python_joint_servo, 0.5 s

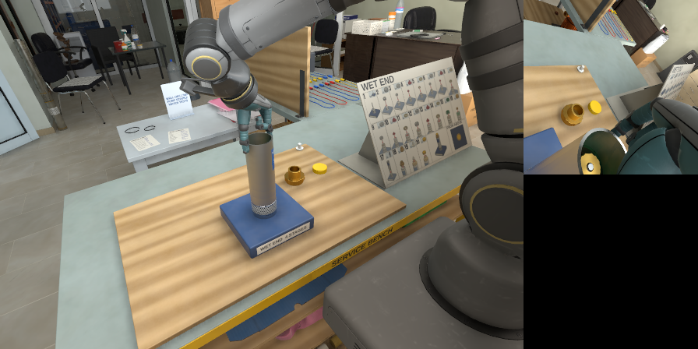R joints 2 21 42 98 -49 84 122, 445 133 1018, 0 1 -100, 37 -93 -1, 44, tips 13 1 105, 12 78 106, 6 38 53. Torso joints 540. Base. Camera -7 364 1273, 74 -38 -56, -50 -86 -7
arm.servo_j([0.029, 0.362, 0.742, 1.711, -0.847, 1.471, 2.125])
arm.gripper.move(0.044)
arm.move_thumb(0.013, 0.001, 0.105)
arm.move_index(0.012, 0.078, 0.106)
arm.move_middle(0.006, 0.038, 0.053)
torso.move(0.540)
base.move(0.000, 0.000, 0.000)

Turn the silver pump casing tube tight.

arm.servo_j([0.270, -0.089, 0.663, 2.140, -0.411, 0.519, 0.735])
arm.gripper.move(0.047)
arm.move_thumb(0.012, -0.002, 0.105)
arm.move_index(0.012, 0.080, 0.106)
arm.move_middle(0.006, 0.037, 0.061)
